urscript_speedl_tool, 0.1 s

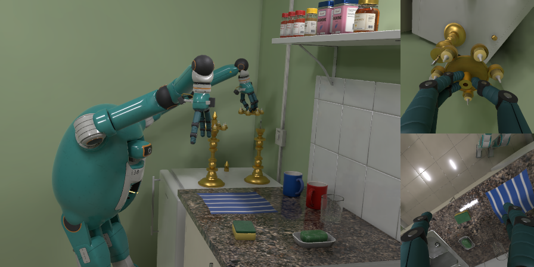R 10 265 1525, 0 100 0, 29 0 96, 126, tips 0 -75 146, 12 74 147, -12 74 147. L 272 259 2399, 26 94 20, -61 0 79, 13, tips 0 15 145, 12 -13 146, -12 -17 147. Base. Camera 633, 1 17 99, 100 -4 0

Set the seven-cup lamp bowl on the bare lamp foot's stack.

speedl(in_tool([0.000, 0.000, 0.000, 0.00, 0.00, 0.00]), a=5) # right
rq_move(0) # right
set_thumb([0.000, 0.000, 0.000]) # right
set_index([0.000, 0.000, 0.000]) # right
set_middle([0.000, 0.000, 0.000]) # right
speedl(in_tool([0.002, -0.156, 0.003, 0.00, 0.08, 0.06]), a=5) # left
rq_move(255) # left
set_thumb([0.000, 0.000, 0.000]) # left
set_index([0.000, 0.000, 0.000]) # left
set_middle([0.000, 0.000, 0.000]) # left
set_base([0.000, 0.000, 0.00])
